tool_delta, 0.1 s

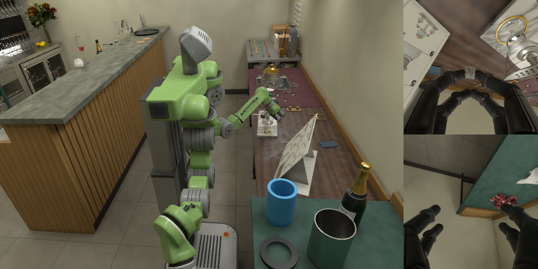R -50 650 205, 18 71 -68, 97 0 25, 99, tips 19 -58 147, 18 58 147, -18 58 147, -18 -58 147. L 444 840 1481, 55 79 25, -42 0 91, 11, tips 18 12 147, 18 -15 146, -18 -6 146, -18 6 146. Base. Camera 1022, -4 53 85, 100 7 0

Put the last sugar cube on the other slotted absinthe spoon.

R500499501500500500501t500500500i500500500m500500500r500500500 L507520489486500480489t500491496i500514495m500511495r500489495 B500500500
